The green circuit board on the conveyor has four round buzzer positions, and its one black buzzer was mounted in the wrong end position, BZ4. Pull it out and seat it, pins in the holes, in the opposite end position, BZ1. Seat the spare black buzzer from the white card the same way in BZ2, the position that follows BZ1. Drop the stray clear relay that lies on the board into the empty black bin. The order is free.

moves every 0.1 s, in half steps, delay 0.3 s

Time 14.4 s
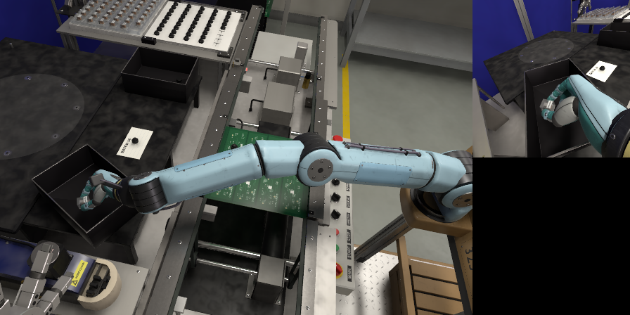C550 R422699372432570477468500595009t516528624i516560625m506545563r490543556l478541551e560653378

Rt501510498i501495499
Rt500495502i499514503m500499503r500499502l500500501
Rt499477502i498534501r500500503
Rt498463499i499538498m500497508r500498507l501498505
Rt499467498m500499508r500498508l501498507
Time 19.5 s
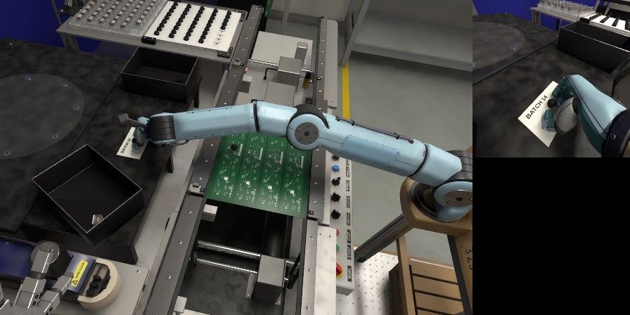C550 R437719441453588495489500599019t517523606i517571608m506544574r490541566l479539559e561659410

R502504499
R503504500t500499500
R503506500
R502496499
R502496499
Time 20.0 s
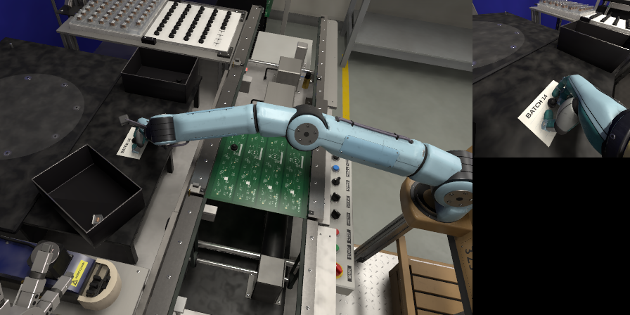C550 R437719441453588494489500599019t517523606i517571607m506544574r490541566l479539559e561659410

hold
Rt499500501
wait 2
R503494497
R503490497t500503499i500497499m500500499r500500499
Rt500505498i500495498m500500497r500500497l500500498
Rt501508498i501493498l500500497
R503494500t501507498i501494498m500500497r500500497
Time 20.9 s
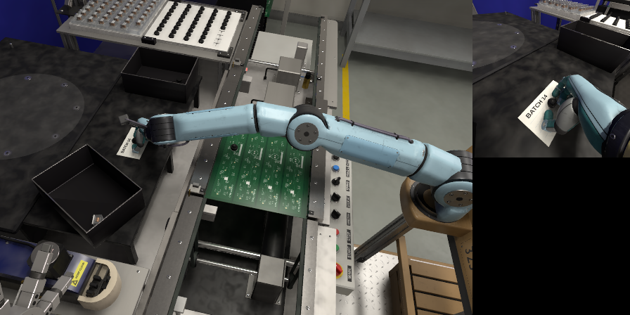C550 R437719441453588494489500599019t517523607i517571607m506544574r490541566l479539559e561659410

Rt501499501i500500502m500500503r500500502l500500502
Rt500498502
Rt500497501i500500501m500500502l500500502
Rt500503499i501494498m500500497r500500498l500500498
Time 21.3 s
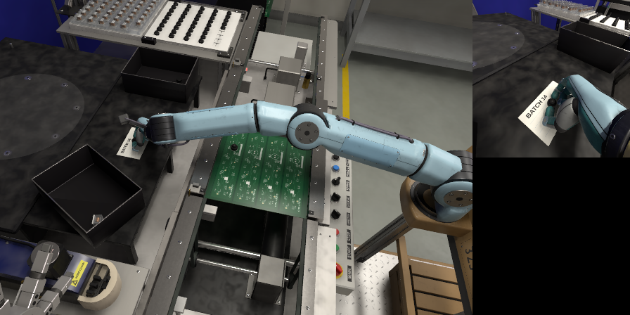C550 R437718441453588494489500599008t517530605i518564605m506544571r490540563l479539557e562658410

Rt500507497i501491497
Rt500502501i500499501m500500501r500500501l500500501
Rm500500503
Rt500501500i500499500m500500502r500500501l500500501
